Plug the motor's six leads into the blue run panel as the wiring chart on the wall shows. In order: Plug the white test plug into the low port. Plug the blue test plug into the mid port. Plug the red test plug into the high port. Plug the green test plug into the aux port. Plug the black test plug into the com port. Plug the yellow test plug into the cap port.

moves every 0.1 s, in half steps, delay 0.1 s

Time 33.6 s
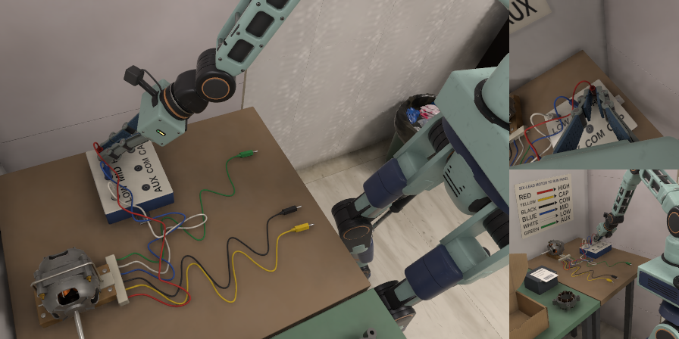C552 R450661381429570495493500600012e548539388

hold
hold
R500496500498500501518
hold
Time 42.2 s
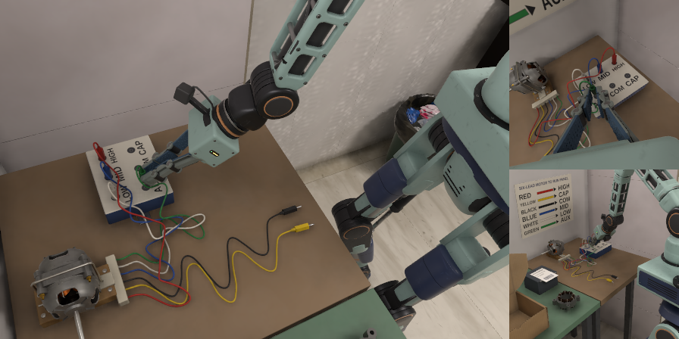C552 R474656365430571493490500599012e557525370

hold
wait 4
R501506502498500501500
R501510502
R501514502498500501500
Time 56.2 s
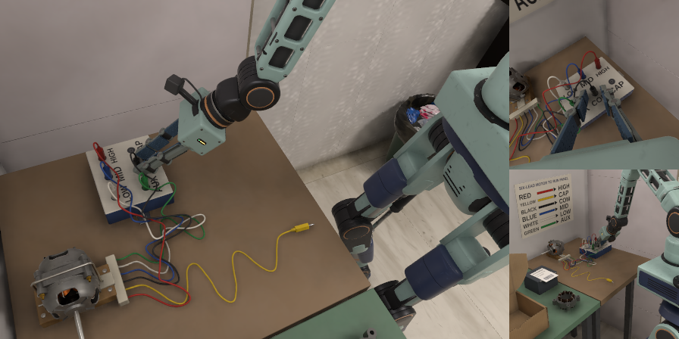C552 R469660376430571495493500600031e553530381

R537470498502500496500
R560458494504498486500
R575454487505496475500
R578460484507496468500
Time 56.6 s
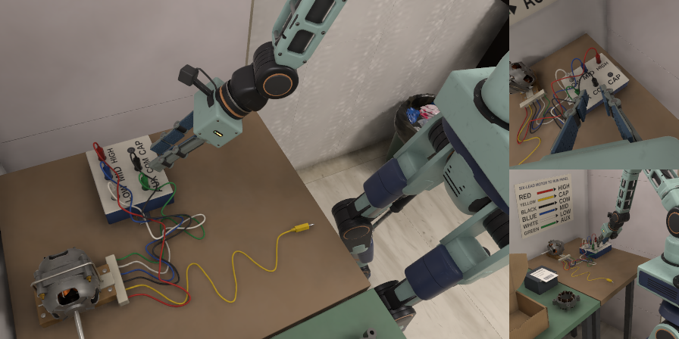C552 R481652375437577496492499600031e561518379

R574472483508496462500
R569478479508496462500
R566482479508496462500
R565488477508494462500
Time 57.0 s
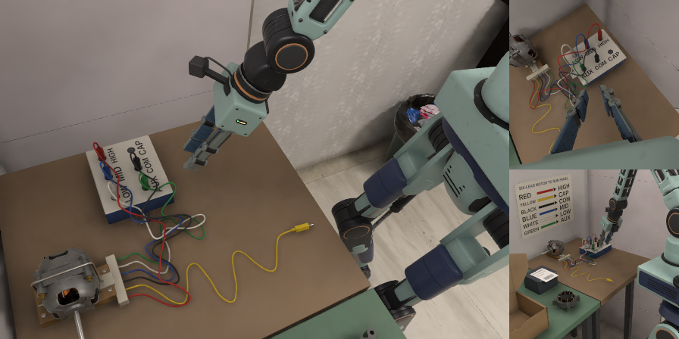C552 R496647370459591499488496599031e571509374

R562490477509494461500
R560494478509496461500
R560496476508496462500
R558500475508496462500e488510492
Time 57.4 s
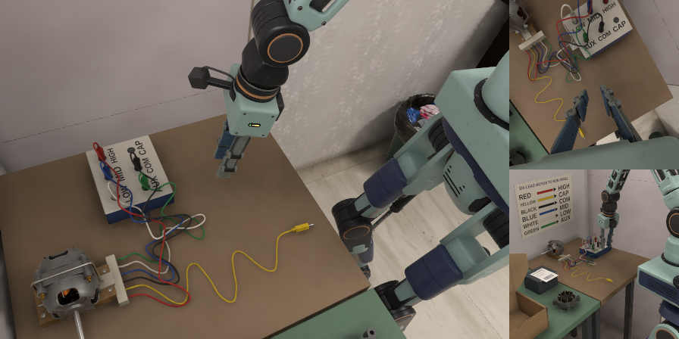C552 R509645365486599503483494598031e573507369

R558504475506496461500e481518493
R555506478508496462500
R553508476508494462500
R550510476508494462500
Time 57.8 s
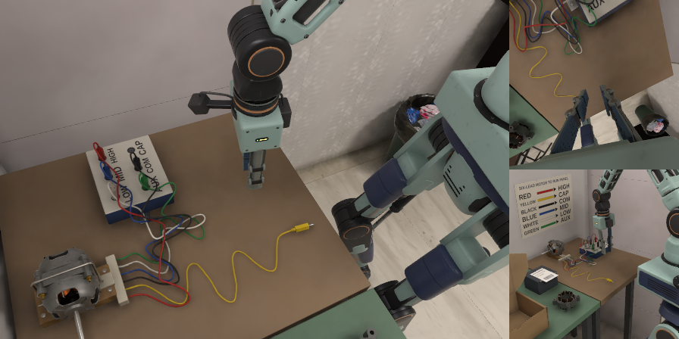C552 R522646360514599509478495597031e569512367

R549514477508496462500
R549516477506496464500
R548520476506496464500
R545526478508496462500
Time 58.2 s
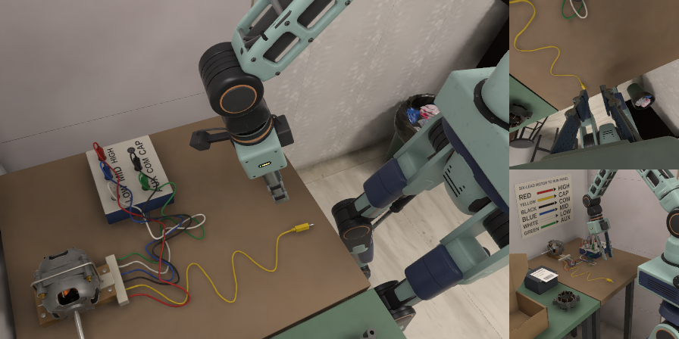C552 R532649355540591514473496596031e561522362

R541532481509496464500
R538536484507494465500
R534542485504496468500
R522546489504498473500
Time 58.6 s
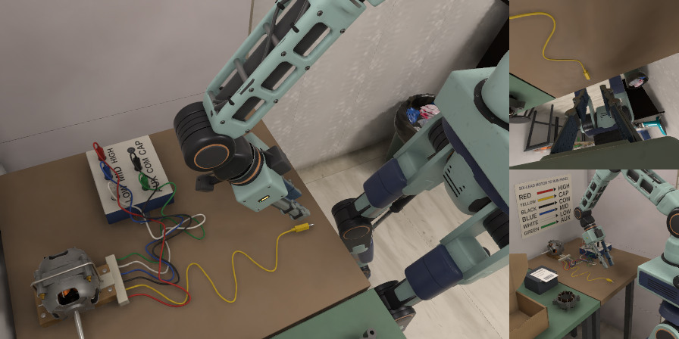C552 R540656351561576521469499595031e552538357

R515542493503498482500
R507532496
R504520499
R500508500
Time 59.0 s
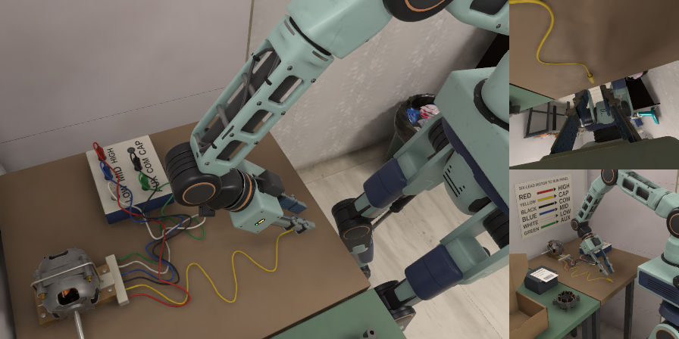C552 R542664350567570523468500595031e548548355

hold
hold
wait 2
R500510500500498500500
R501522502
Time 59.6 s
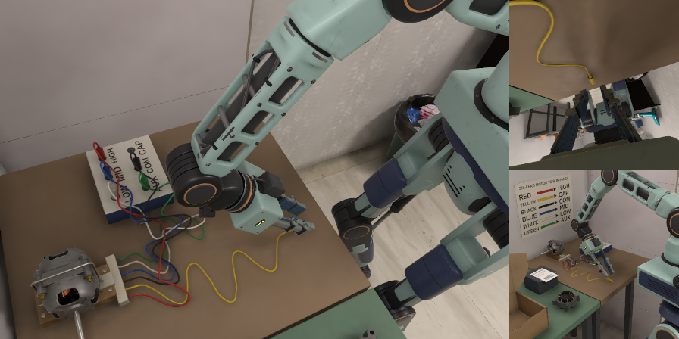C552 R542664350567571523468500595031e548548355

R501528502
R501528502500498500500
R500520500
R499512498
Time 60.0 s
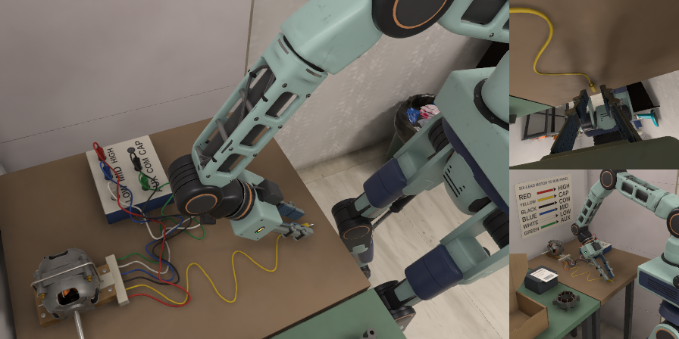C552 R543670350567570524467500594031e547553354

R499506498
hold
hold
hold
R500500500500500500470
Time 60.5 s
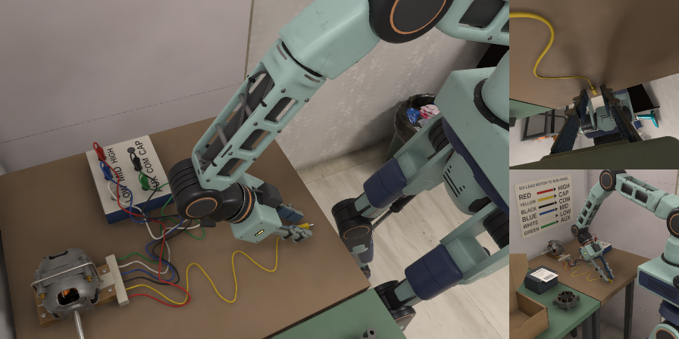C552 R543671350567571524467500594031e547553354

hold
hold
hold
hold
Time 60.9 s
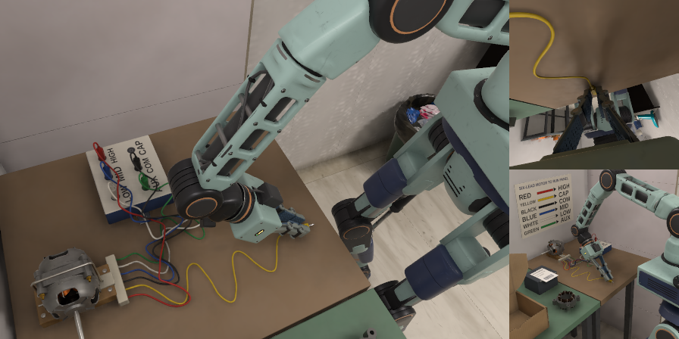C552 R543671350567571524467500594013e547553354

hold
R498490501
R497474503501500502500
R487456506498502510500
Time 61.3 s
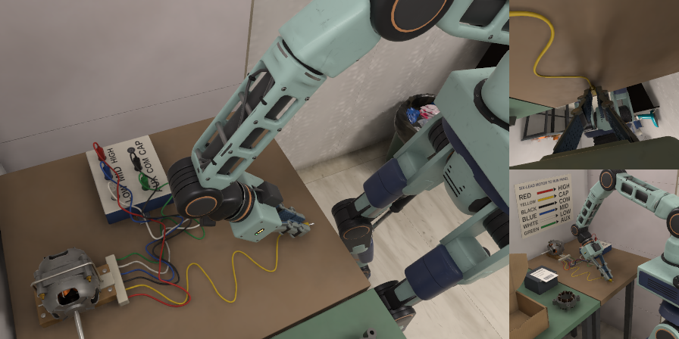C552 R542668350566571524467500594012e547551354

R473440512495504522500
R460436518493504532500
R450442524494504536500
R444450526494506536500
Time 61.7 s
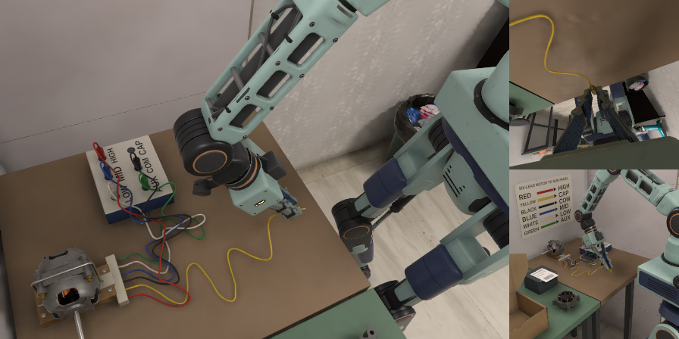C552 R534656354550585518470497595012e555531359

R439458527493506535500
R435462528491504536500
R433468530492504538500
R432472531492506538500
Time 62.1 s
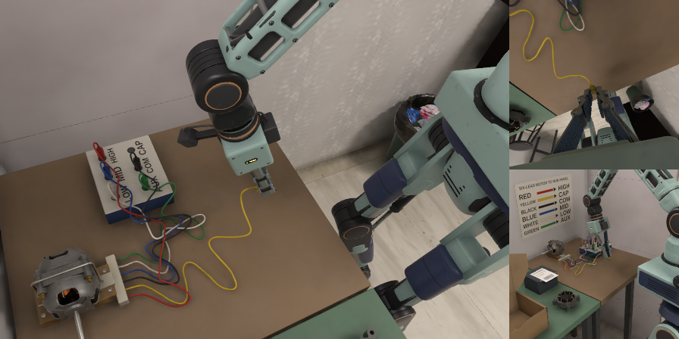C552 R521648360525596512475495597012e563518365

R432476531492506538500
R429480533492504538500
R429482533492504538500
R429486533492504538500
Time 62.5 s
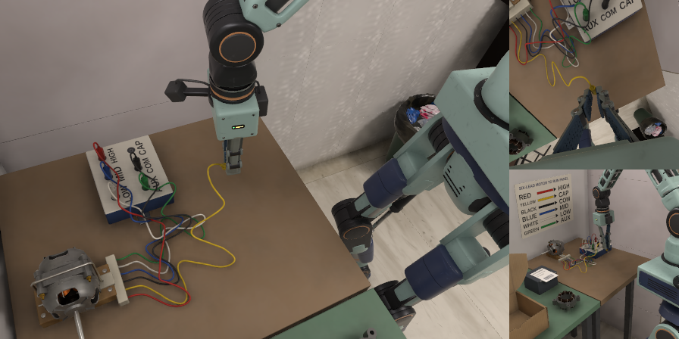C552 R506643367498600505480494598012e568512371

R430488532492506538500
R429492533492506538500
R429494533492504538500
R428498532492504538500
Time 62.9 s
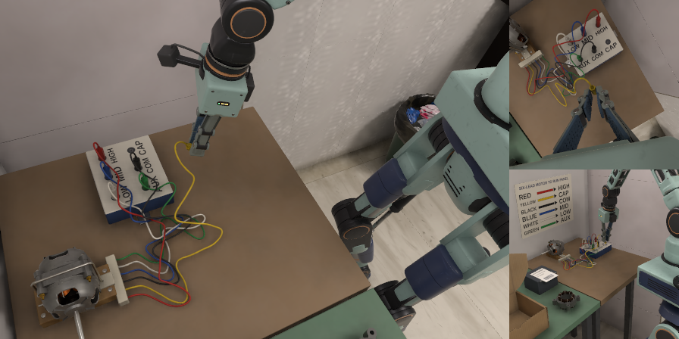C552 R490642374471596500485495599012e569510377

R430504532492506538500
R430510532492506538500
R432516531492504538500
R436522530492504538500
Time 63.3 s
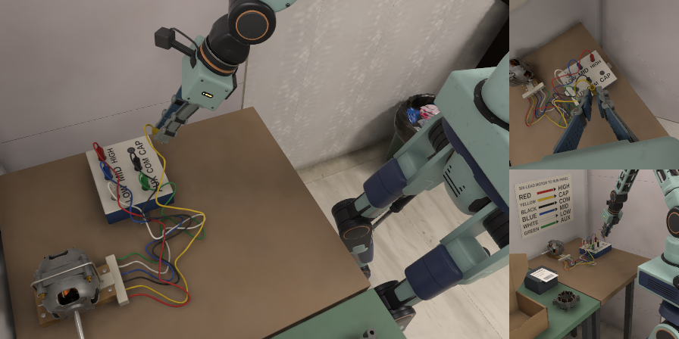C552 R475643382446584497490497599012e565515386

R444530526491504536500
R453538521492504528500
R466548515496502517500
R479544509
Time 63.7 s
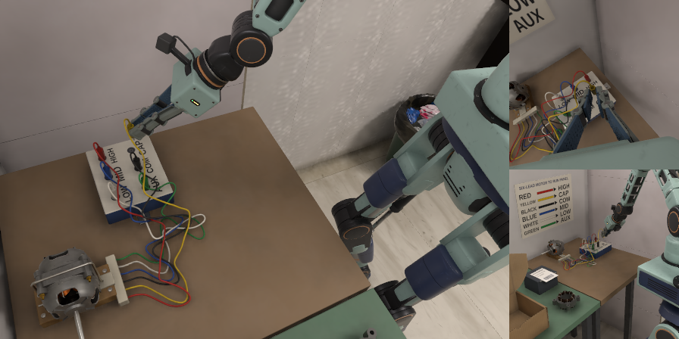C552 R464651387430571495493500600012e557526395

R493532504
R497518500
R499508498
hold
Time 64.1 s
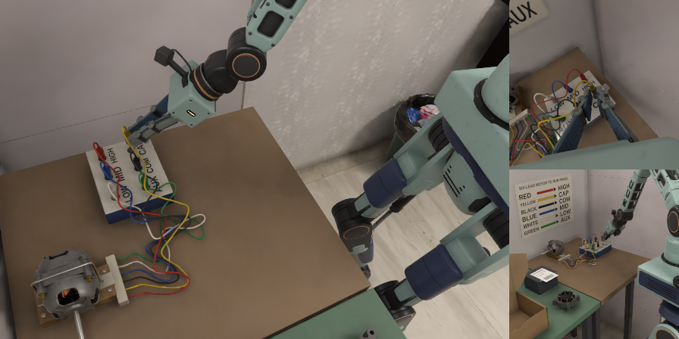C552 R463656387430571495493500600012e555530396

hold
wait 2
R500500500498500501500
hold
hold
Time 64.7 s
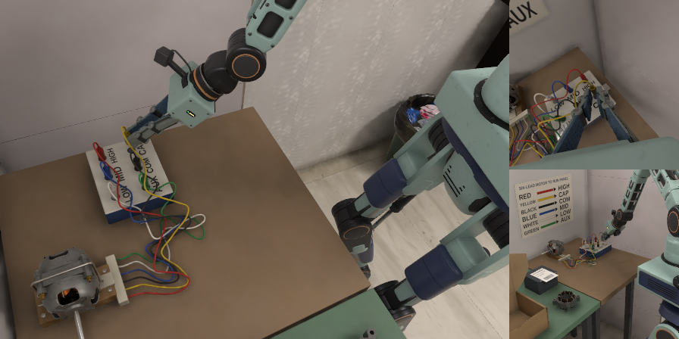C552 R463656387429571495493500600012e555530396

hold
R503506500
R503510500498500501500
R502512499
R500512500
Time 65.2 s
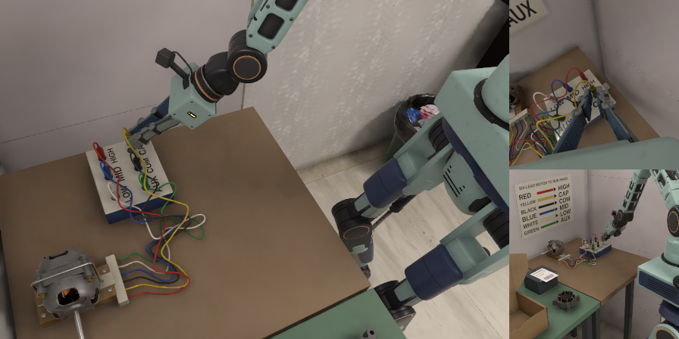C552 R463657387429570494493501600012e554531397

R500514500
R501516502
R503520500
R503524500
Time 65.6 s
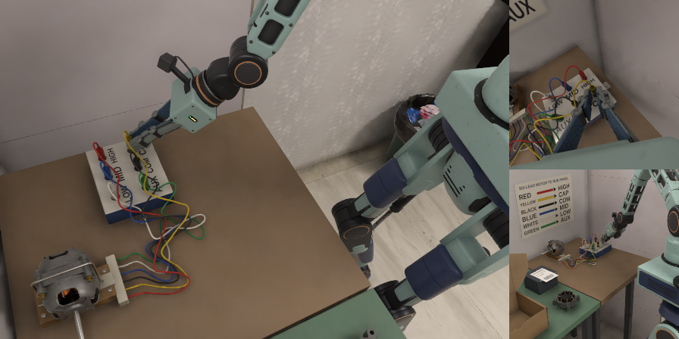C552 R463659387428570494493501600012e553533398

R506522501
R506524501
R506524501
hold
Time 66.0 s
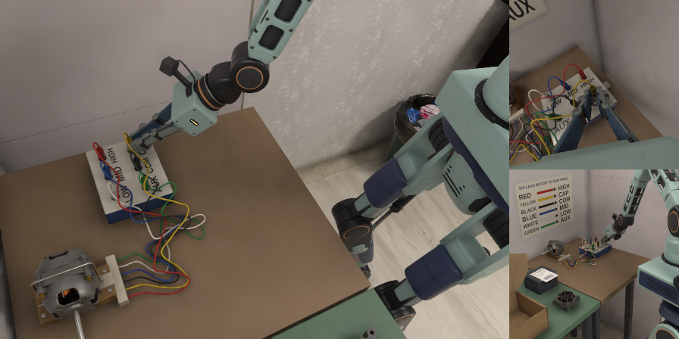C552 R463661387427569494493501600012e552535398

R503506500
R500496500
R500494500
hold
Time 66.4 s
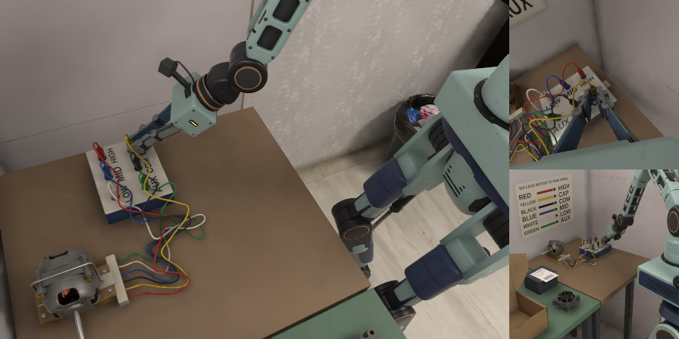C552 R463661387429570494493501600012e552534397

R500496500500500500500
hold
hold
R500496500498500501518
hold
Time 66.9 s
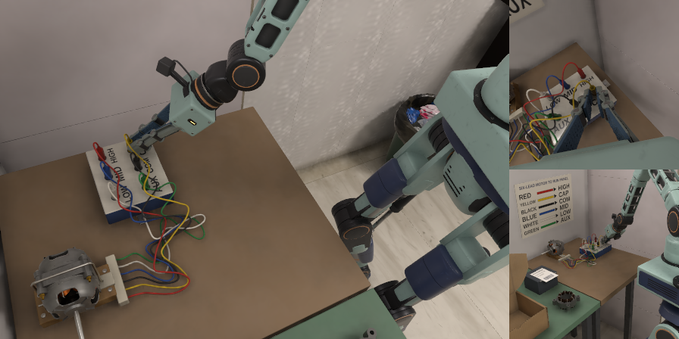C552 R463661387429571494493501600013e552534398

hold
hold
R501500502
R513490503
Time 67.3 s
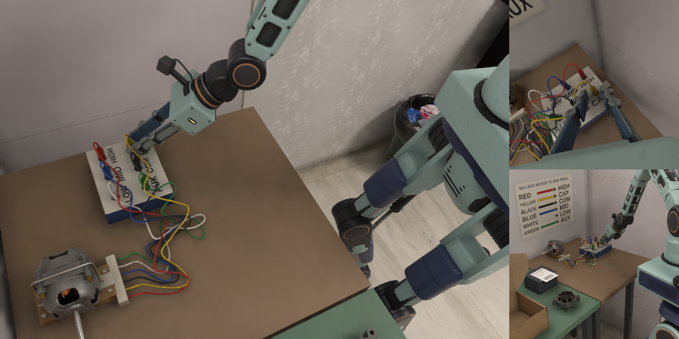C552 R463660387429570494493501600030e553534398

R525474502
R542450504
R554428505
R558418504
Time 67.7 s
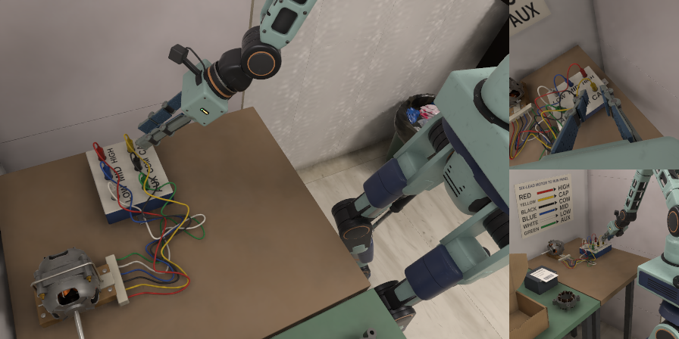C552 R472650388429570494493501600030e560523398

R554418502
R538436502
R523458502
R508482501
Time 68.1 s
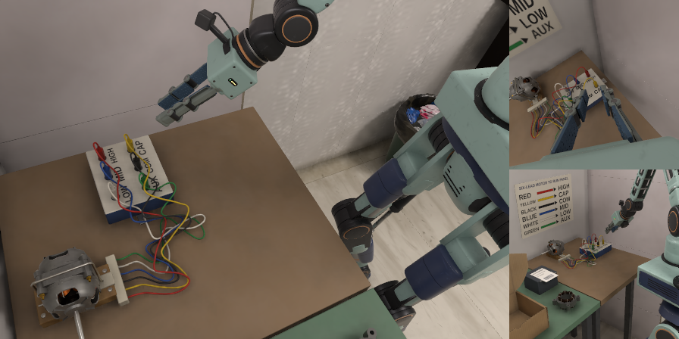C552 R481636389429570494493501600030e572510398

R502494499
hold
hold
R503490500500500500540
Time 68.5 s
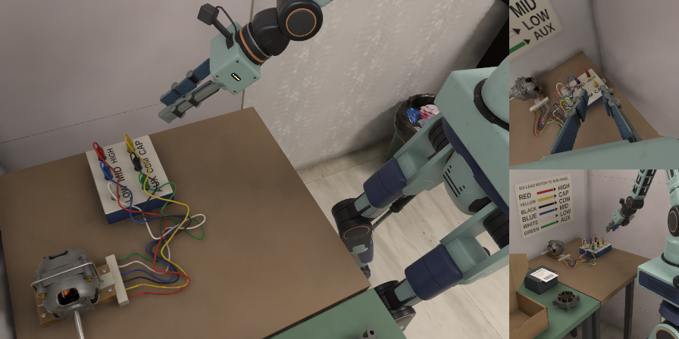C552 R481635389429570494493501600030e573510398

R507476499500500500540
R513460500500500500540
R517450502502500499540
R518444503502500499540
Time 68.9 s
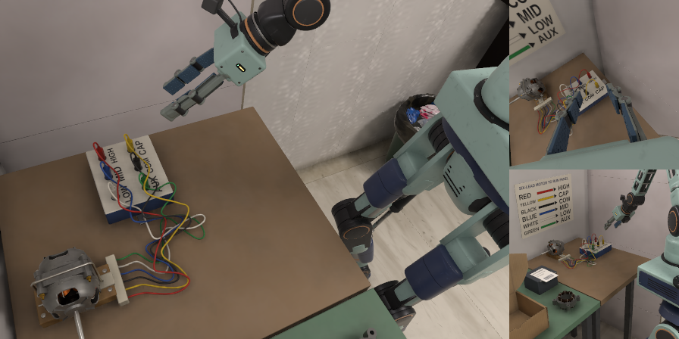C552 R483628389429570495493501600071e579504396

R517442502500500500540
R517446502500500500540
R514452501500500500538
R511468501
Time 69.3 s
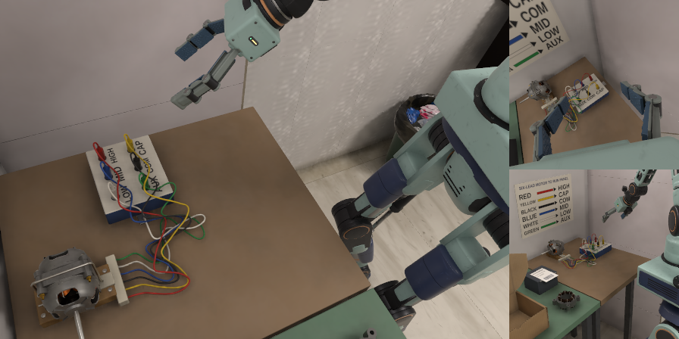C552 R487616389429571495493501600128e590498395

R506480501
hold
hold
R500500500
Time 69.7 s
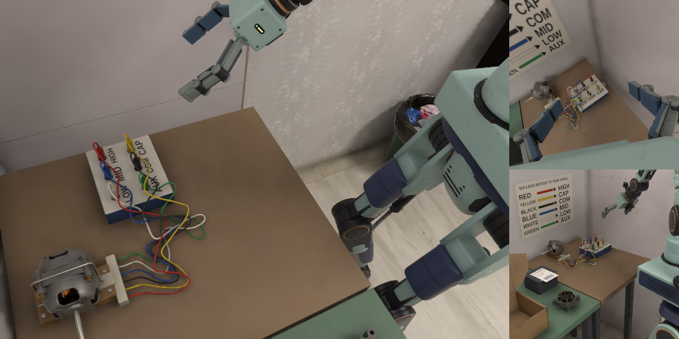C552 R488613389429571495493501600138e593496395

hold
hold
hold
hold
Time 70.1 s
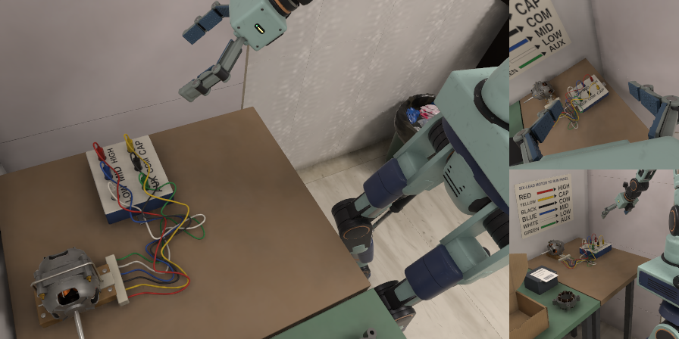C552 R488613389429571495493501600138e593496395

hold
hold
hold
hold
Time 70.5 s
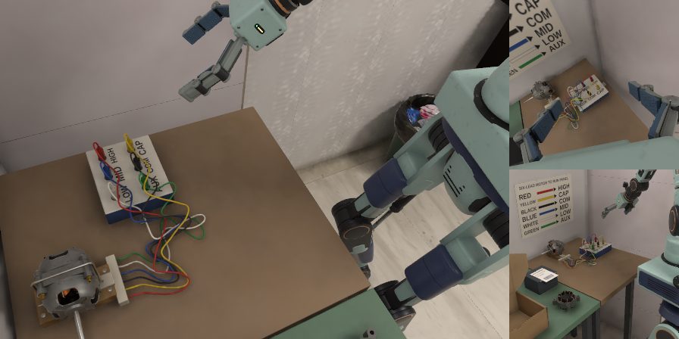C552 R488613389429571495493501600138e593496395

done
